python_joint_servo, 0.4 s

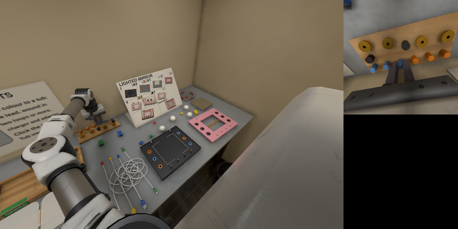R joints -22 93 96 48 88 79 153, 963 -22 40, 17 0 -99, -2 100 0, 15. Torso joints 573. Base. Head -38 40. Camera 237 -52 574, 60 -47 -65, -62 -79 0
arm.servo_j([-0.386, 1.631, 1.681, 0.844, 1.530, 1.378, 2.662])
arm.gripper.move(0.015)
torso.move(0.573)
base.move(0.000, 0.000, 0.000)
head.move(-0.665, 0.706)

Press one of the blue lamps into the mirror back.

arm.servo_j([-0.460, 1.703, 1.654, 1.015, 1.505, 1.429, 2.567])
arm.gripper.move(0.008)
